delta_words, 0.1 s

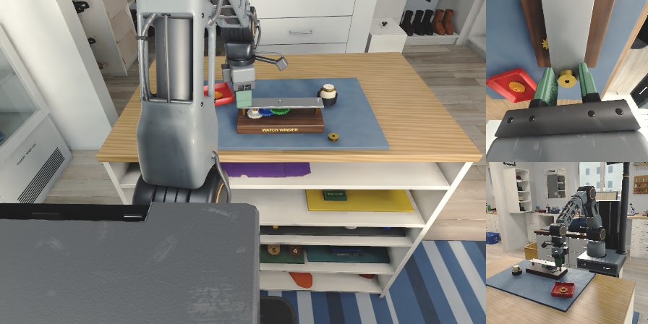R -20 415 689, 0 100 0, 14 0 -99, 34. Base. Camera 503, -3 68 73, 100 5 0

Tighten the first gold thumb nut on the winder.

R right 0 ccw 6 close 20
